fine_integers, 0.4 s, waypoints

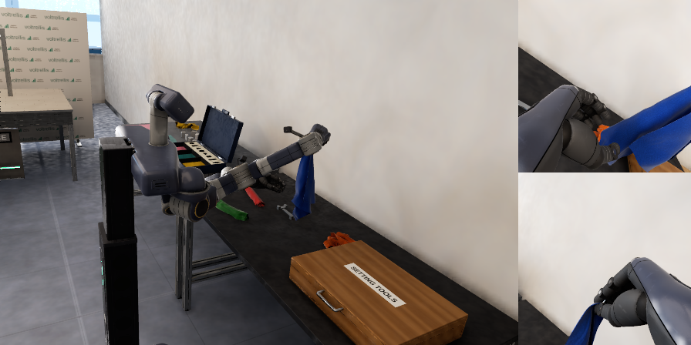R 651 -30 1342, 36 67 -65, 65 32 69, 0, tips 14 40 125, 21 51 126, 4 48 126, -13 47 121, -28 48 110. L 593 92 1093, 49 -85 -21, -87 -49 -3, 36, tips 15 -22 125, 21 -72 125, 4 -72 125, -13 -73 121, -27 -75 109. Base. Camera -288 -1385 1799, 43 83 -35, 90 -43 8
65149,-3036,134187,12681,25269,13080,0,1435,4006,12501,2111,5074,12571,404,4788,12602,-1256,4696,12120,-2802,4845,10955,59264,9198,109298,17601,-10587,14546,3559,1518,-2161,12467,2120,-7210,12514,406,-7232,12521,-1289,-7288,12116,-2741,-7510,10891,0,0,0

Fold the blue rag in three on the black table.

65196,-3054,134157,12778,25184,13066,0,1764,6293,11544,1961,3711,11987,474,4083,12218,-1252,4721,12158,-2794,4842,10955,59804,8396,111572,16288,-11246,13793,2609,1526,-2605,12355,2118,-7046,12513,408,-7015,12520,-1289,-6987,12116,-2741,-7210,10891,-4,-45,-1
